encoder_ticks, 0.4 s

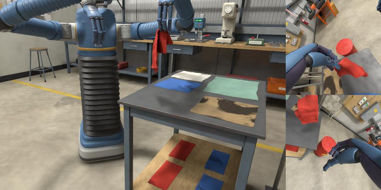R joints 107 32 -77 100 -107 85 -127, 770 -32 1063, -5 -1 -100, 96 26 -5, 42, tips 15 13 144, 23 70 142, 6 70 142, -11 71 138. L joints 107 40 -71 79 84 -83 13, 884 246 1122, -6 4 -100, -89 45 7, 0, tips 15 -33 144, 23 -48 142, 6 -47 143, -11 -42 138. Torso joints 236. Camera 1753 -79 1141, -91 25 -34, 26 97 2
3266,2411,1174,3186,831,3018,599,42,15,13,144,23,70,142,6,70,142,-11,71,138,3266,2500,1237,2949,3007,1106,2193,0,15,-33,144,23,-48,142,6,-47,143,-11,-42,138,236

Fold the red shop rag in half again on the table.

3253,2397,1183,3168,824,2997,644,50,15,9,144,23,74,142,6,74,142,-11,75,138,3272,2503,1228,2959,2975,1097,2267,0,15,-43,143,22,-44,139,6,-43,140,-11,-43,138,236
